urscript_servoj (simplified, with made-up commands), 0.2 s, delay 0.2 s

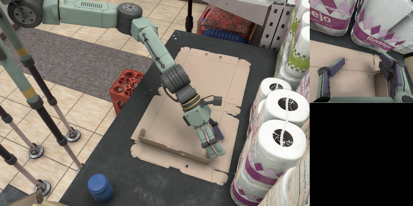R joints 14 76 88 80 -51 -46 110, 627 -658 37, 25 -72 -65, -63 -63 46, 95. Torso joints 577. Camera 319 -957 735, 22 60 -77, 91 -41 -6
servoj([0.2502, 1.3258, 1.5283, 1.3920, -0.8966, -0.7950, 1.9211])
rq_move(53)
set_torso([0.577])

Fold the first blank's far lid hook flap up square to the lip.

servoj([0.2582, 1.3611, 1.4999, 1.4530, -0.8300, -0.9058, 1.7882])
rq_move(4)
